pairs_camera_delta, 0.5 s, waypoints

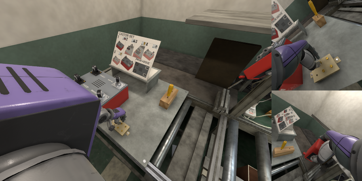R 458 -88 358, -1 44 90, -4 -90 44, 35, tips 17 19 125, 24 70 125, 6 70 126, -10 44 56. L -93 198 650, 0 72 69, -62 54 -57, 11, tips 15 -35 123, 21 -60 124, 4 -62 125, -12 -64 122. Base. Head 37 44. Camera 649, 0 -73 -69

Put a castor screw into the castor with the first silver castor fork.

R: position x=+0 y=-1 z=-1 grip=-15 thumb thumb_x=+1 thumb_y=+40 thumb_z=-15 index index_x=-3 index_y=-21 index_z=-7 middle middle_x=-1 middle_y=-19 middle_z=-7 ring ring_x=+0 ring_y=+0 ring_z=+0 | L: position x=+0 y=+6 z=+6 grip=+8 thumb thumb_x=-1 thumb_y=+5 thumb_z=+2 index index_x=+0 index_y=-4 index_z=+1 middle middle_x=+0 middle_y=-1 middle_z=+0 ring ring_x=+0 ring_y=+0 ring_z=+0 | base forward=+0 left=+0 turn_left=+0.0
